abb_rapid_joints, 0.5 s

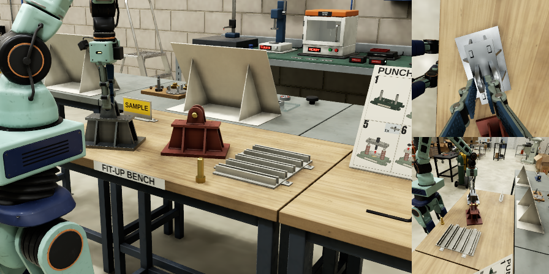R joints 27 29 56 119 -34 49 -64, 412 136 139, 0 -1 -100, 92 39 -1, 18. Torso joints 450. Base. Camera -620 -918 470, 79 53 -29, 56 -83 1
MoveAbsJ [26.6,29.5,56.4,119.1,-33.5,49.4,-63.6], vmax, fine, tool0;
g_MoveTo 17.8;
Set_torso [450.4];
Set_base [0.0,0.0,0.0];

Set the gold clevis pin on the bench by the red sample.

MoveAbsJ [28.3,27.7,58.3,118.3,-31.2,51.4,-65.4], vmax, fine, tool0;
